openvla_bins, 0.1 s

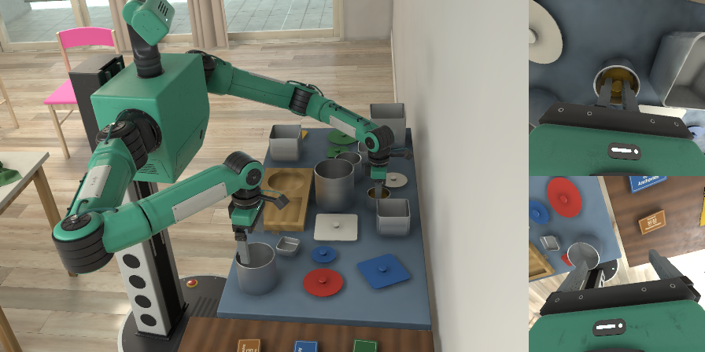R -28 161 1366, 9 84 54, -28 54 -79, 110. L 376 59 1854, 9 84 54, -20 55 -81, 18. Base. Camera 1131, -9 -84 -54

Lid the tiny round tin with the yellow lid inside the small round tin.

128 128 128 128 128 128 255 128 128 128 128 128 128 0 128 128 128
